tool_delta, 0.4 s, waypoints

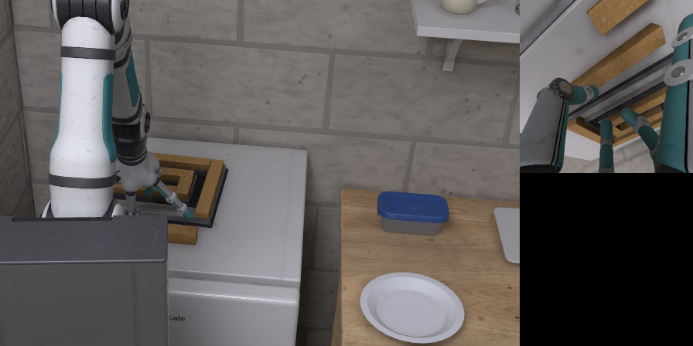R -208 1070 1496, 1 95 31, 7 -31 95, 43, tips 0 -30 146, 111 -36 131, 18 24 147, -17 24 147, -113 -37 129. Base. Camera 2016, 3 55 83, 100 -5 0

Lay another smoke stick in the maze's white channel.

R498491500503500500499t500500500i502499498m500500500r500499499l500500500 B499500500
